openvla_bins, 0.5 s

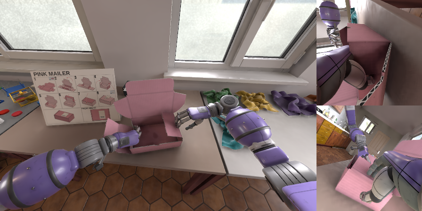R 120 103 514, -55 66 52, -83 -32 -46, 47, tips 15 15 124, 21 77 125, 4 79 125, -13 79 122. L -121 136 541, 0 -17 99, -100 1 0, 0, tips 15 -38 123, 21 -51 126, 7 -49 125, -12 -48 121. Base. Head 0 43. Camera 1307, 0 -73 -68

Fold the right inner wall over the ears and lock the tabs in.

105 131 126 136 169 85 129 128 128 128 129 128 129 128 128 128 128 128 128 128 129 128 127 128 129 0 128 128 128 128 129 128 128 128 128 128 128 128 128 128 128 128 128
